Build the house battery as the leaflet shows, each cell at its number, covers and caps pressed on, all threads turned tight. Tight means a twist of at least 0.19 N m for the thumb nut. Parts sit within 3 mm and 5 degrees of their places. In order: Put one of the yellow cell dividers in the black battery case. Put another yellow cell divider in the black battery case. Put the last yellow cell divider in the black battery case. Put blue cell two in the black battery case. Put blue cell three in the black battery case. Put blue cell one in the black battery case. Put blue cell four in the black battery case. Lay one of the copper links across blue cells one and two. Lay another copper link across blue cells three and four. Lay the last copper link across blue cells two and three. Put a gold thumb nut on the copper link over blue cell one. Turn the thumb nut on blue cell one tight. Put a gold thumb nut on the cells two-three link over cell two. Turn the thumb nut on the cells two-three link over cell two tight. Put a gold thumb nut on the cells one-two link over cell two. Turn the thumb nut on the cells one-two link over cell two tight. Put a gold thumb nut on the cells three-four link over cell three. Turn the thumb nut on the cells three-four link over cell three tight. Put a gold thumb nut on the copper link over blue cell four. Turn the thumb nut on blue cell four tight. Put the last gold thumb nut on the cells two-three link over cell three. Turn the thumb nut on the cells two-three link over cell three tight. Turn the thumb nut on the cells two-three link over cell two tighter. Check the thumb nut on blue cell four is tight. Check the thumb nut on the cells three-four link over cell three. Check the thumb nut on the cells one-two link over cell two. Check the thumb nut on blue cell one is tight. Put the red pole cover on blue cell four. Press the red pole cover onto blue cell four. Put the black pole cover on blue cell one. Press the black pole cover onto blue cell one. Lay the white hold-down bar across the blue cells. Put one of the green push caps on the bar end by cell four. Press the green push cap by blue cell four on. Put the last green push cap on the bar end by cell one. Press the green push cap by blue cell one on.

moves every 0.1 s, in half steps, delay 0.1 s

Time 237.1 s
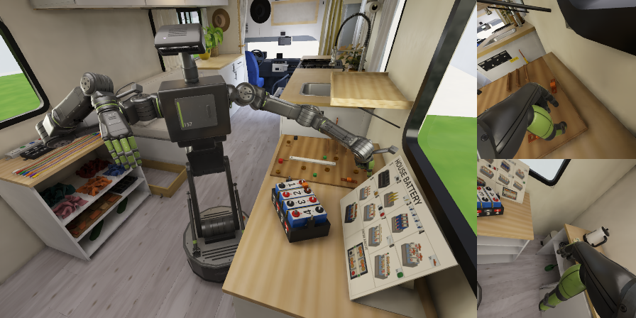C534 R412581394500600500555500417096t515488623i521606624m504606625r487607622l472604602e334572425 L642659450527596489457502410021t515478624i515427625m507457574r490460566l478461560e576601495

L510500522506532511500e512468532
L509500520507532508500
L509500520507532508500
L511500519507532508500
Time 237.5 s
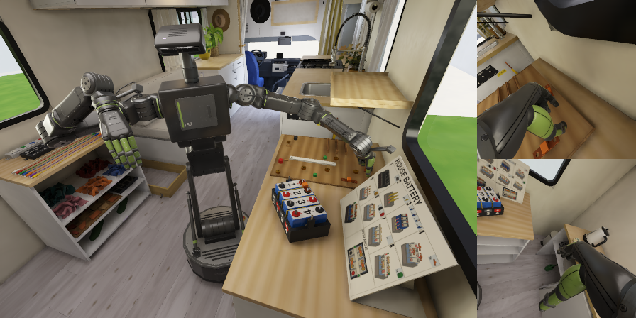C534 R412581394500600500555500417096t515488623i521606624m504606625r487607622l472604602e334572425 L645660455516598488435501424021t515478624i515427625m507457574r490460566l478461560e578594503

L512500521507532508500
L509502520509532507500
L509500520509532507500
L509500520508532505500
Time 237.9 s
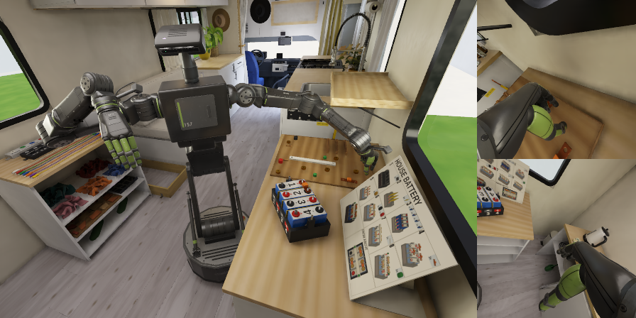C534 R412581394500600500555500417096t515488623i521606624m504606625r487607622l472604602e334572425 L647661459507599491418501442021t515478624i515427625m507457574r490460566l478461560e579587507

L510500522510532505500
L509502520510532505500
L509502518510528503500
L507500514507522502500
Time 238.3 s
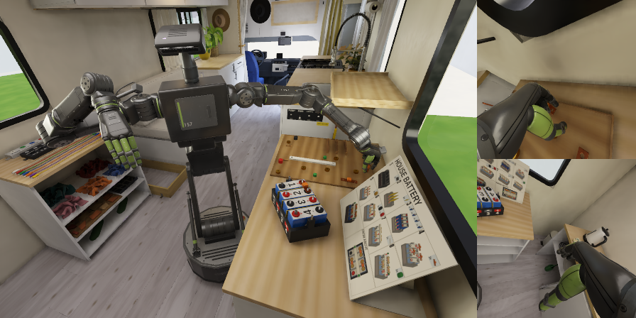C534 R412581394500600500555500417096t515488623i521606624m504606625r487607622l472604602e334572425 L650662463501600498407501464021t515478624i515427625m507457574r490460566l478461560e580581509

L503498509504516501500
hold
hold
hold
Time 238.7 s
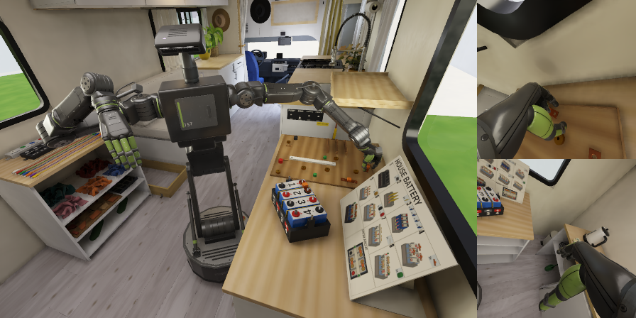C534 R412581394500600500555500417096t515488623i521606624m504606625r487607622l472604602e334572425 L651662465501600501404501473021t515478624i515427625m507457574r490460566l478461560e580579509

hold
hold
L498496501e495520510
L497496499e493536515
Le490544519
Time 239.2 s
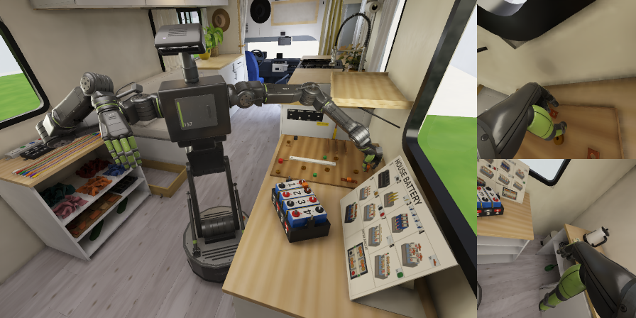C534 R412581394500600500555500417096t515488623i521606624m504606625r487607622l472604602e334572425 L650662465501600501404501472021t515478624i515427625m507457574r490460566l478461560e579583511

Le487550517
L498496501e484558514
L500496500e480562509
L500494500e479564501
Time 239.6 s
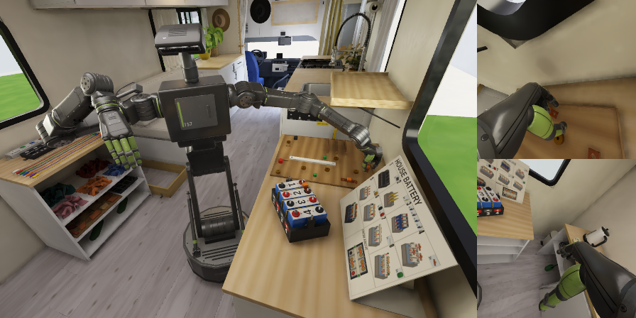C534 R412581394500600500555500417096t515488623i521606624m504606625r487607622l472604602e334572425 L651662465500600501404501472021t515478624i515427625m507457574r490460566l478461560e576595513

Le477564496
L498496501e474562492
L501496502499502498500e475562484
Le473558478
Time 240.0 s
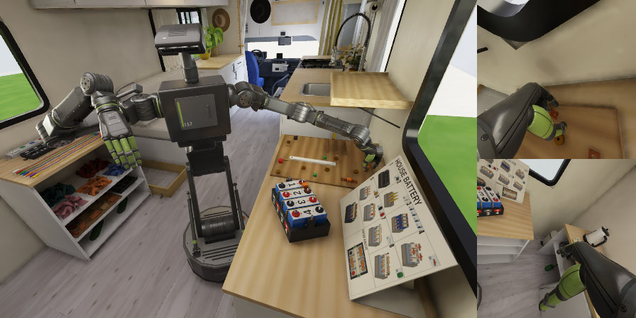C534 R412581394500600500555500417096t515488623i521606624m504606625r487607622l472604602e334572425 L651662465500600501404500473021t515478624i515427625m507457574r490460566l478461560e571609511

Le480542480
hold
hold
hold
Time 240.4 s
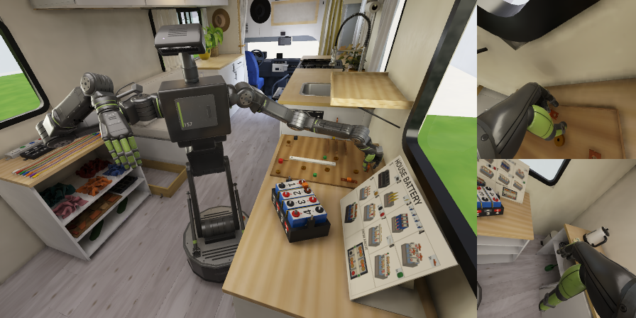C534 R412581394500600500555500417096t515488623i521606624m504606625r487607622l472604602e334572425 L651662465500600501404500473021t515478624i515427625m507457574r490460566l478461560e568614509

hold
L500498506503508501500
L502498512507516502500
L506500517509524501500
L507502519509530501500
